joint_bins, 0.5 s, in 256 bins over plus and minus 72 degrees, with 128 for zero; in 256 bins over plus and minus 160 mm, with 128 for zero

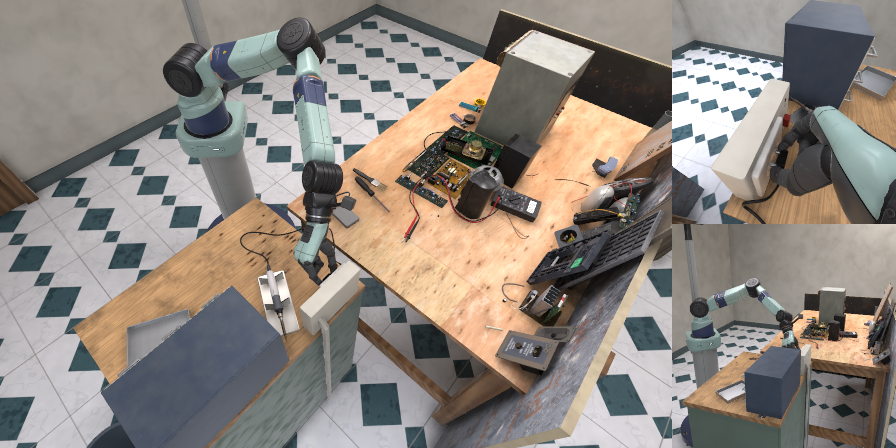R joints 106 -72 116 75 36 28 83, 647 398 65, 38 38 -84, 70 -71 0, 11, tips 14 29 124, 16 64 126, 6 45 63, -11 43 56, -22 42 51. Camera 1048 401 827, -59 2 -81, 4 100 0

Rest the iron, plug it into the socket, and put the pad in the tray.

128 129 128 130 128 127 127 0 123 103 137 125 151 137 128 127 127 128 128 128 128 128 128
